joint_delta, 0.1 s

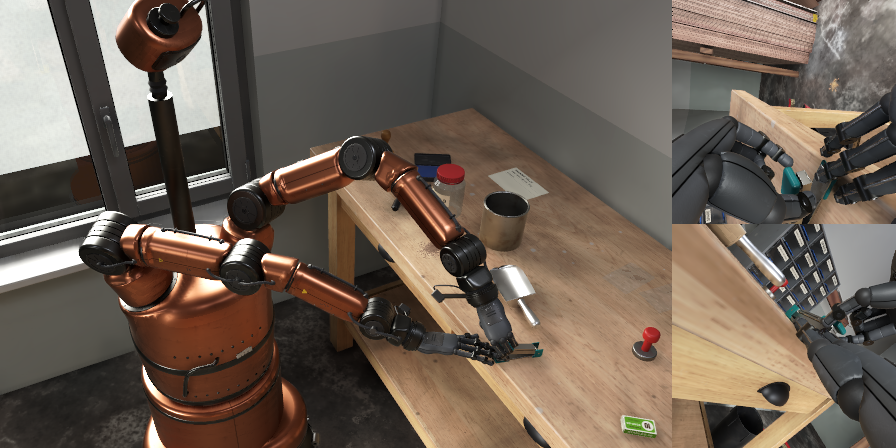R joints -49 99 -15 29 -8 -1 13, 544 442 826, 32 42 -85, 60 61 52, 26, tips 47 88 62, 23 120 81, 4 132 82, -15 121 82. L joints 37 37 18 73 -37 23 -32, 607 487 916, 11 42 -90, -96 27 1, 16, tips 13 -19 104, 13 -60 105, 6 -36 62, -8 -34 55. Torso joints 18. Camera 1251 -197 1922, -71 34 -61, 43 90 0

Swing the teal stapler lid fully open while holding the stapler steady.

R505511509481495523495497t500499502i500499501m499492510r500500500 L504506504491502505493496t500498500i500502500m500500500r500500500
